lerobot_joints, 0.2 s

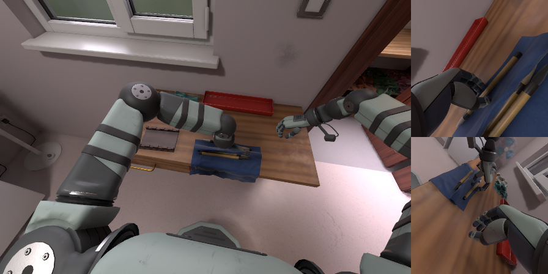R joints 104 44 63 71 48 -42 -129, 551 -243 879, -1 0 -100, 17 99 0, 10, tips 13 28 105, 18 51 105, 3 51 105, -11 51 102. L joints 100 4 64 95 59 29 -8, 513 -21 816, 0 1 -100, -99 12 0, 20, tips 13 -23 104, 18 -56 105, 3 -55 105, -10 -56 102. Torso joints 688. Base. Head 10 55. Camera 126 11 1410, 56 10 -82, 17 -98 0
{"right_j1.pos": 103.7, "right_j2.pos": 44.2, "right_j3.pos": 63.1, "right_j4.pos": 71.3, "right_j5.pos": 48.3, "right_j6.pos": -42.3, "right_j7.pos": -129.2, "right_grip.pos": 12, "right_thumb_x.pos": 12.6, "right_thumb_y.pos": 28.0, "right_thumb_z.pos": 104.6, "right_index_x.pos": 17.7, "right_index_y.pos": 50.5, "right_index_z.pos": 104.9, "right_middle_x.pos": 3.4, "right_middle_y.pos": 50.6, "right_middle_z.pos": 105.0, "right_ring_x.pos": -10.6, "right_ring_y.pos": 51.2, "right_ring_z.pos": 102.3, "left_j1.pos": 100.0, "left_j2.pos": 4.1, "left_j3.pos": 63.7, "left_j4.pos": 95.0, "left_j5.pos": 59.4, "left_j6.pos": 29.3, "left_j7.pos": -7.5, "left_grip.pos": 25, "left_thumb_x.pos": 12.8, "left_thumb_y.pos": -22.9, "left_thumb_z.pos": 104.4, "left_index_x.pos": 18.0, "left_index_y.pos": -55.5, "left_index_z.pos": 105.0, "left_middle_x.pos": 2.8, "left_middle_y.pos": -55.4, "left_middle_z.pos": 104.8, "left_ring_x.pos": -10.3, "left_ring_y.pos": -55.9, "left_ring_z.pos": 102.1, "t1.pos": 687.6, "forward.pos": 0.0, "left.pos": 0.0, "turn_left.pos": 0.0, "pan.pos": 10.0, "tilt.pos": 55.1}

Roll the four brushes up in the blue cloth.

{"right_j1.pos": 103.3, "right_j2.pos": 44.6, "right_j3.pos": 63.4, "right_j4.pos": 72.3, "right_j5.pos": 47.9, "right_j6.pos": -41.5, "right_j7.pos": -128.7, "right_grip.pos": 12, "right_thumb_x.pos": 12.5, "right_thumb_y.pos": 28.1, "right_thumb_z.pos": 104.5, "right_index_x.pos": 17.7, "right_index_y.pos": 51.1, "right_index_z.pos": 105.5, "right_middle_x.pos": 3.4, "right_middle_y.pos": 50.3, "right_middle_z.pos": 104.9, "right_ring_x.pos": -10.6, "right_ring_y.pos": 51.1, "right_ring_z.pos": 102.3, "left_j1.pos": 102.5, "left_j2.pos": 5.1, "left_j3.pos": 64.9, "left_j4.pos": 96.7, "left_j5.pos": 60.4, "left_j6.pos": 27.4, "left_j7.pos": -7.8, "left_grip.pos": 25, "left_thumb_x.pos": 13.0, "left_thumb_y.pos": -22.9, "left_thumb_z.pos": 104.5, "left_index_x.pos": 18.0, "left_index_y.pos": -55.6, "left_index_z.pos": 105.0, "left_middle_x.pos": 2.8, "left_middle_y.pos": -55.5, "left_middle_z.pos": 104.8, "left_ring_x.pos": -10.2, "left_ring_y.pos": -55.8, "left_ring_z.pos": 102.1, "t1.pos": 687.6, "forward.pos": 0.3, "left.pos": 0.0, "turn_left.pos": 0.0, "pan.pos": 10.1, "tilt.pos": 55.0}
